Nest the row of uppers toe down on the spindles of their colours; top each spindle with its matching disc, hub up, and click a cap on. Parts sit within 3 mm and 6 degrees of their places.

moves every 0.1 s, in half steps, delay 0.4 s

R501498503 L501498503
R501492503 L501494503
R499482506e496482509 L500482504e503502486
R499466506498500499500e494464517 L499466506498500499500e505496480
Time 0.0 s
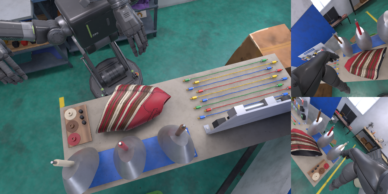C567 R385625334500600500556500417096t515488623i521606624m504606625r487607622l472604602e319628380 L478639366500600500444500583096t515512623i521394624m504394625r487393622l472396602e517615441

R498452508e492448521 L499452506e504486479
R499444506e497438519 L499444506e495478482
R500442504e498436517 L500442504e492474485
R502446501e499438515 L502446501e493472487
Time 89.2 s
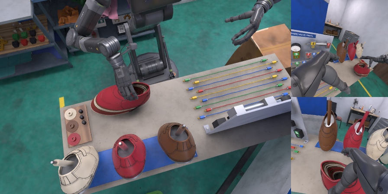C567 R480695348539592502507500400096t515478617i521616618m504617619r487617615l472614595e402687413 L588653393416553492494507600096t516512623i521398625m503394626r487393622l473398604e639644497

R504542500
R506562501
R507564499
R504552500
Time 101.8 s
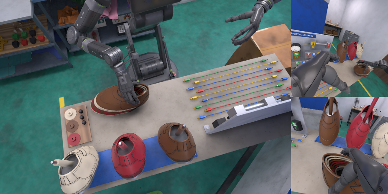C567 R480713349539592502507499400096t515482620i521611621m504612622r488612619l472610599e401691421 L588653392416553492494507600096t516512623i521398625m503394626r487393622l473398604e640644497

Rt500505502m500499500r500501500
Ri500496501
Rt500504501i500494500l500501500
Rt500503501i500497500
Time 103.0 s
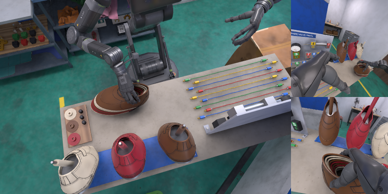C567 R480713348539592501507498400095t515494624i521602625m504607625r488611619l472608600e401691421 L588653392416553492494507600096t516512623i521398625m503394626r487393622l473398604e640644497

R498490499500500496500l500499501
R498484499500500491500t499520502
R497476501501502489500
R496466500500502487500
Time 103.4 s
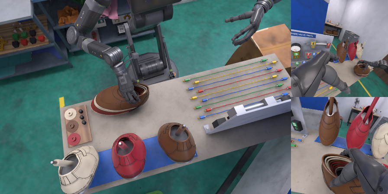C567 R480712348539592502508499400091t516496625i521599625m504605625r488610620l472605602e401690421 L588653392416553492494507600096t516512623i521398625m503394626r487393622l473398604e640644497

R494460499502500483500
R492454498501500480500
R489448499502500479500
R487446500503500477500
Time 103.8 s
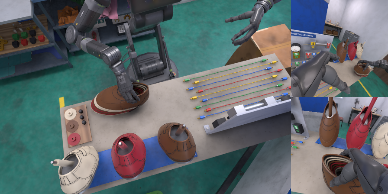C567 R480709348544590502507498400090t515496625i521599626m504605626r488609620l472605602e399689422 L588653392416553492494507600096t516512623i521398625m503394626r487393622l473398604e639644497

R483446498504500475500t499517501i500489501l500499501
R479452496503500477500
R479462498501500480500
R485478499500500487500i500489501m501495500r500499500
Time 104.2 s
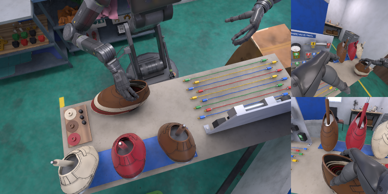C567 R479700349556583503507498400087t515499626i521598626m504604626r488608621l472605602e396686424 L588653392416553492494507600096t516512623i521398625m503394626r487393622l473398604e640644497

hold
Rt501515501i500489501m500495500r500495502l500501500
hold
Rt502516500i500489501m500495500r500496501
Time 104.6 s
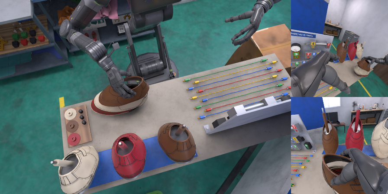C567 R475691348567574503507498400084t514501626i521597626m504603626r488607621l472604603e393684427 L588653392416553492494507600096t516512623i521398625m503394626r487393622l473398604e640644497

Rr500498500l500498501
Rt501516500i500489501m500495500
Rt501517500i499488501r500498500l499498501
R503500499m500495501l499499501
Rt501517500r500498500l499499501
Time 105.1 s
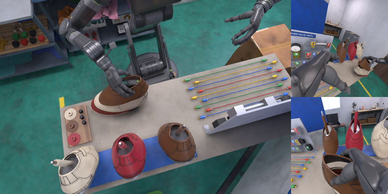C567 R475691348569573503507498400081t514502626i521595626m504601626r488604622l472603603e393684428 L588653392416553492494507600096t516512623i521398625m503394626r487393622l473398604e640644497

Rt501517500m500496500r500497500
R500498500i500489500
Ri500489500m500496500
R488488492501506494500t502519499i500488500m500496500r500497501
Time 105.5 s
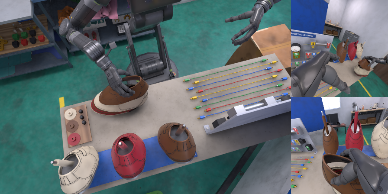C567 R475691348568573503507498400077t515503625i521593626m504598626r488602622l472601604e393684427 L588653392416553492494507600096t516512623i521398625m503394626r487393622l473398604e639644497

R466470479498518481500t502521499i500487500m500495500
R443448463496530467500m500494500
R425430454495540455500t502521499i500486500m500494500
R427422448496544453500i500486500m500494500
R448424447500540460500t502520498i500486500m500494500l500498501
R485422445506534470500
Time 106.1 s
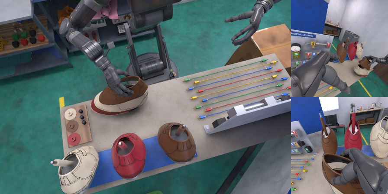C567 R473688346572570500502497400074t515505625i521592626m504597626r488600622l472600605e393685429 L588653392416553492494507600096t516512623i521398625m503394626r487393622l473398604e639644497

R520414436516532477500t502520498i499485500m500494500
R549410433524532483500t501521498i499484500m500493500l500499501e520460369
R565416436526530488500i500483499m500492499e527444355
R573424443526530493500e550442355
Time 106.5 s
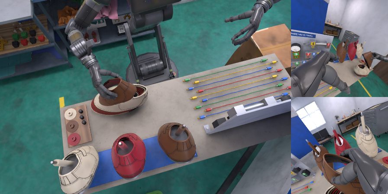C567 R460671335586544475472500404070t515507625i521591626m504595626r488599622l472598606e398691431 L588653393416553492494507600096t516512623i521398625m503394626r487393622l473398604e640644497

R586432444523534494500e587452356
R601432445521538493500t503521498l500502499
R618440443515540492500e636446375
R628448441509542496500e648444395
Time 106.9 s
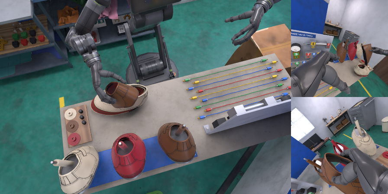C567 R469655322584539464454518413067t514509625i521589625m504593626r488598623l472596606e404683404 L588653392416553492494507600096t516512623i521398625m503394626r487393622l473398604e640644497

R633462439500544500500i499486500l500502499e656446419
R635474440494544504500l500506497e658448442
R622494443489540513500t503522497i499483499m500492500
R601514445489538521500
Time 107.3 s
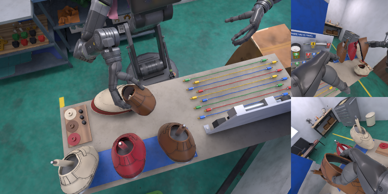C567 R490644310575542448435532431065t514510625i522588625m504592625r488598623l472598606e430673379 L588653392416553492495507600096t516512623i521398625m503394626r487393622l473398604e639644497

R578544447494536530500l500499500
R564572447497536538500
R545588455499530538500l500501500
R527586464501524530500t502521497i500483499l500504498
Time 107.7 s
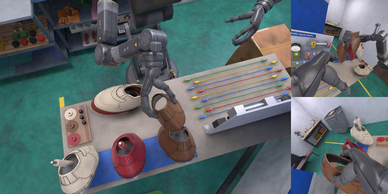C567 R515641297555543428416525451063t515511625i521587625m504591625r488598623l472604603e458663371 L588654392416553492494507600096t516512623i521398625m503394626r487393622l473398604e639644497

R512578477502514519500e545496513
R502568487
R496558494i499484499l500498501
R497554496
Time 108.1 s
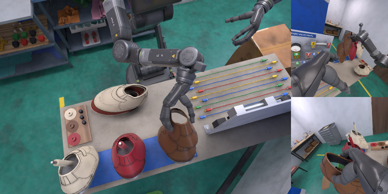C567 R526654287525550417404502472061t516512625i521586625m504590626r488598623l472603603e478659373 L588654392416553492494507600096t516512623i521398625m503394626r487393622l473398604e640644497

R497548496498500499500
R498548499496500498500t499521497l500501499
R498548499496500498500
R498548499496500498500
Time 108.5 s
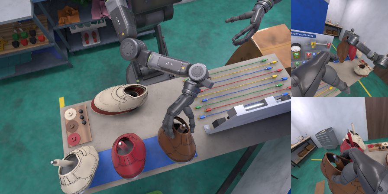C567 R527667284519552417403497476060t518512625i521586625m504589626r488598623l472605602e480661374 L588653392416553492494507600096t516512623i521398625m503394626r487393622l473398604e640644497

R496538498496500498500t498527497i499483499m500493500l500502499
R496530498496500498500
R496528500496500498500i500483499r500500499
R496526498t498529498i500484500m500491500r500499500
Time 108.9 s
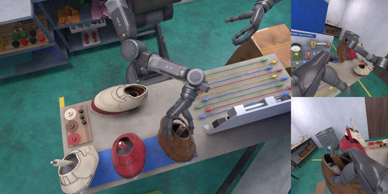C567 R527675284519550415403497476070t517505624i521588625m504592625r488599622l472605601e480665376 L588654392416553492494507600096t516512623i521398625m503394626r487393622l473398604e640644497

R496526498500500500500t498514500i499492500m499495500r500499500
Rt499501500i499499500m500498500r500499501
R496514496t499500500i499499500m499499500r500499501l500501499
Rt498500500i499499500m500499500r500500501l500502499
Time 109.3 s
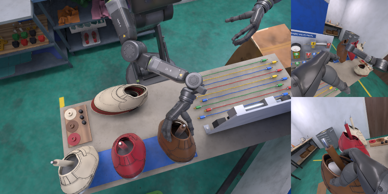C567 R527680284520546414403497476077t518501624i522591625m505596625r488601622l472607601e480668377 L588653393416553492494507600096t516512623i521398625m503394626r487393622l473398604e639644496

Rt498501500i499499500m499500500r500501501l500503498
Rt498500500i500501500m500502500r500503500l500504497
R497502501t497494500i499508501m499508501r499508497l500508493
Rt496489498i499509500m499515497r499514492l498513488
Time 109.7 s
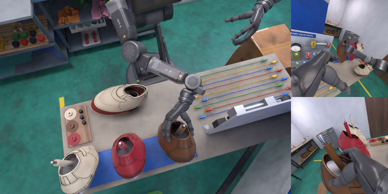C567 R527682283520546413403497476084t519496624i522594625m505598625r488603622l472607600e480668378 L588654392416553492494507600096t516512623i521398625m503394626r487393622l473398604e639644496

Rt495483494i499517495m499518493r500514491
Rt497484492i500515492m500514491r500513491l497511488
Rt499491495i500513493m500506496r500509493l498507492
Rt501499498m500499500r500504497
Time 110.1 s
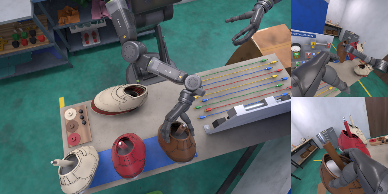C567 R527683283520546414403497476096t518491624i521601625m505604625r488609621l473612597e480668378 L588654392416553492494507600096t516512623i521398625m503394626r487393622l473398604e640644497

Ri500504497m500497502r500499500
Ri500504497r500497503l500500501
R493496510514498498500r500496503l501498502
R486494524534494495500t502500500r500496503l501497503
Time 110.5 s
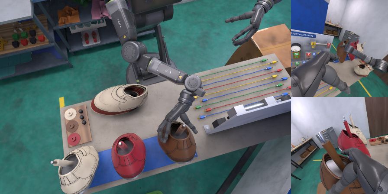C567 R527683283520546414403497476096t514476617i521614621m504620618r488624610l470624585e480668378 L588654392416553492494507600096t516512623i521398625m503394626r487393622l473398604e640644497

R473494540556484490500i501504497r500495503l501497503
R458498553572472485500i501504497r500496503l501497503
R446504560575458479500
R436510566569444474500i500504497l500498502
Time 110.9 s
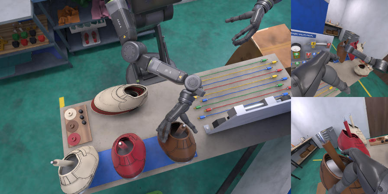C567 R526683284521551417403499475096t515477617i521614620m504617619r488621613l470623585e478668377 L588654392416553492494507600096t516512623i521398625m503394626r487393622l473398604e639644497

R425518574557432470500i500504497l500499502
R413520584545424469500i500504497l500498502e369548526
R405524596523418471500i500504497l500497504e353556548
R400526607504412475500t499500500i500504497l501495505
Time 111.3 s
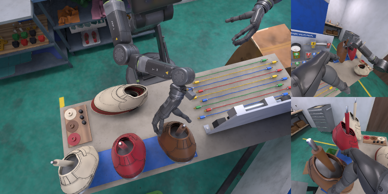C567 R519685296542578454411524460096t517477617i521614620m504617619r488617616l471620589e463672375 L588654392416553492494507600096t516512623i521398625m503394626r487393622l473398604e639644497

R398532615481414488500t498500500i500504497
R402534616462420501500
R413536611446430518500
R426534604440440531500
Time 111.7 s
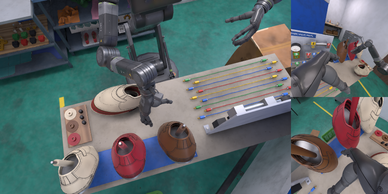C567 R504689314568573502447551432096t517477617i521615620m504617619r488617616l471617592e436683384 L588654392416553492494507600096t516512623i521398625m503394626r487393622l473398604e640644497

R444528586445452535500
R457524568454464533500
R475514541472480524500
R489508517488490512500
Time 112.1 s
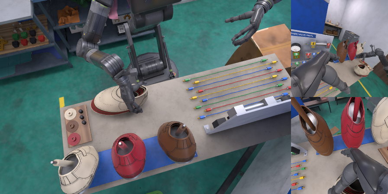C567 R485696337559580515488526404096t515478617i521615620m504617619r488617616l472614595e407687406 L588653392416553492494507600096t516512623i521398625m503394626r487393622l473398604e639644497

hold
hold
hold
R498498499
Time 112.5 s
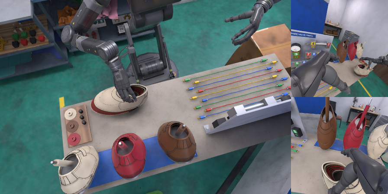C567 R477700349539592501507498400096t515478617i521615620m504617619r488617616l472614595e396684417 L588653393416553492494507600096t516512623i521398625m503394626r487393622l473398604e640644497

hold
R500518500
R504544500503502499500
R507560499
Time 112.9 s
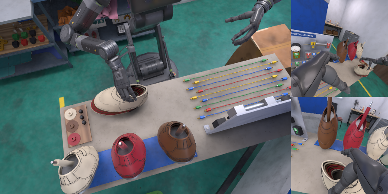C567 R477701348539592501508498400096t515478617i521615620m504617619r488617616l472614595e396684417 L588653392416553492494507600096t516512623i521398625m503394626r487393622l473398604e640644497

R507562499
R504550500
R503536499502500501500i500500499m500498501r500499501l500499501
R501518498t500504503i500487505m500495503r500495503l500495504
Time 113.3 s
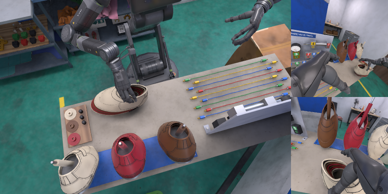C567 R478707348539592502507499400096t515478617i521615620m504617619r488617616l472614595e398686419 L588653392416553492494507600096t516512623i521398625m503394626r487393622l473398604e639644497

Rm500495503
Rt500504502m500495503r500495503l500496503
R500500500t500504502i500502499m500495503r500495503l500494504
Rt500506503m500495503r500495503l500493505
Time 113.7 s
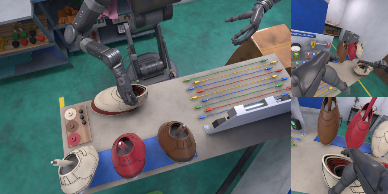C567 R479715348539592503507500400096t515478618i520609623m504615621r488615617l472613596e399689421 L588653392416553492494507600096t516512623i521398625m503394626r487393622l473398604e639644497

Rm500495502r500495502
Rt500505502m500494501r500499500l500501500
Rt500506502m500495500l500501499
Rm500495500
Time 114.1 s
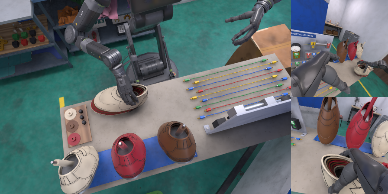C567 R479715348539592503507500400096t515484621i521602625m504608625r488609621l472606601e399689421 L588653392416553492494507600096t516512623i521398625m503394626r487393622l473398604e639644497

Rm500501500
Ri500499500m500498500l500502499
Rt500510503i500495502m500495501r500498501
Rt500518503i500491502m500492501r500497501l500501500
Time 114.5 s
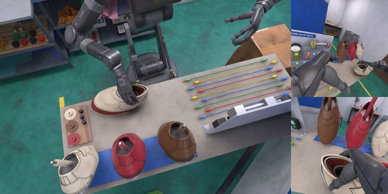C567 R479715348539592503507500400096t515490624i521602625m504604625r488609621l472605601e399689421 L588653392416553492494507600096t516512623i521398625m503394626r487393622l473398604e639644497

Rt500519503r500496501l500498502
R499496502501502498500t500519503i500490501m500488500r500495501l500497502
R497492501500502496500i500489501
R497486501501500494500l500499500
R497478501500500491500i499491502l500499501
R497470501502500487500
R496462500501502485500i499492501m500490501r500493502l500499501
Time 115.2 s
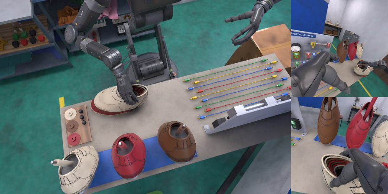C567 R479715348540592503507500400091t515494625i521598626m504603625r488608621l472606601e399689422 L588653392416553492494507600096t516512623i521398625m503394626r487393622l473398604e639644497

R492454498503502481500
R489450499502502479500
R487448498503500477500
R486446497503500477500i500493501r500497501l500499501
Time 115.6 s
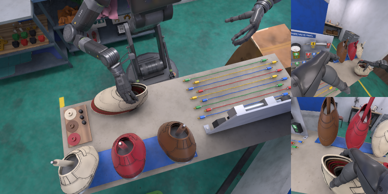C567 R478711348546589503507500400089t515495625i521597627m504602625r488607621l472605602e397687423 L588653392416553492494507600096t516512623i521398625m503394626r487393622l473398604e639644497

R481450497503500477500
R477458497502500479500t499516502i500492501m500491500
R481472497501500485500l500502499
hold
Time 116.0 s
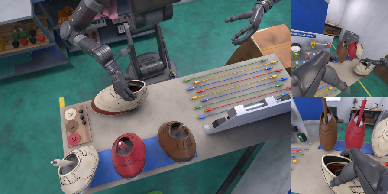C567 R477701348559581504507500400085t515497625i520595626m504600626r488604622l472603603e393683425 L588653392416553492494507600096t516512623i521398625m503394626r487393622l473398604e639644497

hold
hold
R484482488499512488500t500515501i500491501m500491500r501498500l500499501
R464460473499524475500t500516501
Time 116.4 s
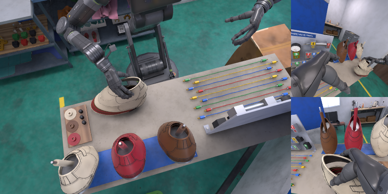C567 R473693348568573505507500400083t515499626i521594626m504599626r487603622l472603603e390681428 L588653392416553492494507600096t516512623i521398625m503394626r487393622l473398604e639644497

R440438459497536461500r501498500
R427426450495542455500t500516501i500491500m501491500r500497500l499501499
R418420441495546457500
R417418434494546463500t500516501l500502499
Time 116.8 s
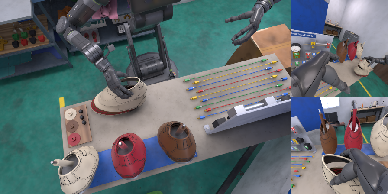C567 R473692347570571503505500400080t515500626i521594627m504598626r488603623l472604603e390682429 L588653392416553492494507600096t516512623i521398625m503394626r487393622l473398604e639644497

R419420424495544475500t500517501i500491501m500492500r500498500l500503498
R425424418497544487500
R426424410498546495500m500492500l500498501
R427424408499548502500t502516500i500491500l500498501
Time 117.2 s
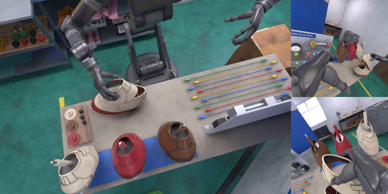C567 R458676335585547477474500404077t514501626i521592626m504596626r488600622l472603602e395689435 L588653393416553492494507600096t516512623i521398625m503394626r487393622l473398604e639644497

R426426407497548505500r499499500l499498501
R426428410496550507500l499498501
R426430410494552508500t501516500i500490500m500493500l499497501
R426432410491552509500m500492499r500499500l500497501
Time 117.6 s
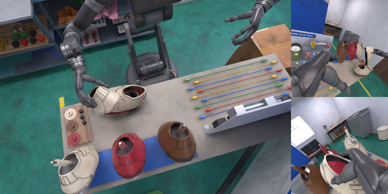C567 R442661318578538451446502416075t514503626i521591627m504594626r488599622l473602603e397687422 L588653392416553492494507600096t516512623i521398625m503394626r487393622l473398604e640644497

R432440408488550510500
R440450405488546510500t501516499i500490500r500499500l500497501
R453470410492540507500t501517499r500499500l499497501
R470490416497530505500e553472435
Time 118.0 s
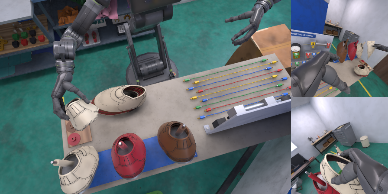C567 R426647299556539427421497438072t515504626i521590626m504593626r487598622l473595607e400679405 L588653392416553492494507600096t516512623i521398625m503394626r487393622l473398604e640644497

R491516420504522502500t501519499i500489500m500492500r500498500l499500500e553474444
R503538419512516499500
R513566419520510496500t500520499i500488500m500492500l500502499
R520582423524508496500r500499500
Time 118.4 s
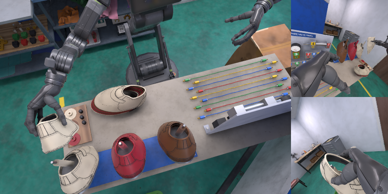C567 R414639281530536412407490464070t516504625i521588626m504591625r487597622l473589609e410674390 L588653392416553492494507600096t516512623i521398625m503394626r487393622l473398604e639644497

R520584436523506498500t499519498i500488499r500498500
R518574455518504500500t499520498
R510566476t499520498m500492499
R505558489t500522498i500487499m500491499r500498500
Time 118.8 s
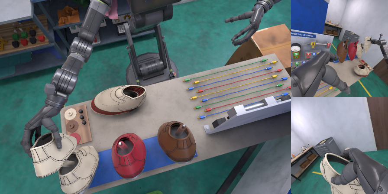C567 R414648264522544413404494473068t516506625i521587626m504590626r487595622l473588609e422668380 L588653392416553492494507600096t516512623i521398625m503394626r487393622l473398604e639644497

R501554498
R501550498
R501548498498500499500
R500552500496500498500t496521497r500498500l499502500
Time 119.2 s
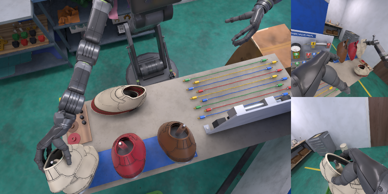C567 R417663256520552417403497475065t515507625i521586626m504589626r487593622l474588610e428667377 L588654392416553492494507600096t516512623i521398625m503394626r487393622l473398604e639644497

R500554500496500498500
R501550498496500498500
R502542496496500498500t496526499i499488500r500499500e498512508
R501532498496500498500
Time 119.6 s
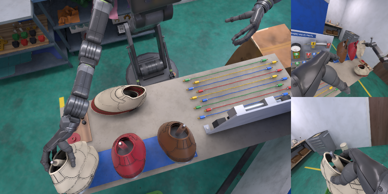C567 R417671256521551416403497474066t518506625i521586626m505588626r487592622l474588609e429670378 L588653393416553492494507600096t516512623i521398625m503394626r487393622l473398604e639644497

R500532500498500499500t494528499r501499500l501497501
R501528498t496522500i500490500m500492500l501497501
R501526498501500498500t498509501i500496500m500497500r500499500l500499501
Rt500502500i499500500m500499500r499499500l500499500
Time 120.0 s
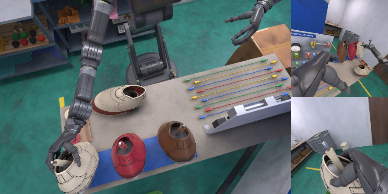C567 R417678255521547415403497475076t517499624i521588626m504591626r487595622l473592608e429673380 L588653392416553492494507600096t516512623i521398625m503394626r487393622l473398604e639644497

Rt499502500i499500500m499500500r499500500l499500500
Rt499502500i499501500m499501500r500501500l500501500
R503508499t498502500i500501500m499501500r500502500l500502499
Rt498499500i500506500m500504500r500504500l500504498
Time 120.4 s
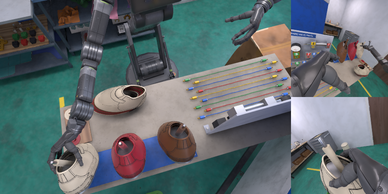C567 R417681256521546414403497474082t518494624i521590626m505593626r488596621l473593608e429674380 L588653393416553492494507600096t516512623i521398625m503394626r487393622l473398604e639644497

Rt496495500i500512499m499510500r500509500l499510495
Rt495488497i499518496m499517497r500516496l499513492
Rt495483492i500518493m499521493r500520492l499513491
Rt497484490m500512494r500511494l500507495
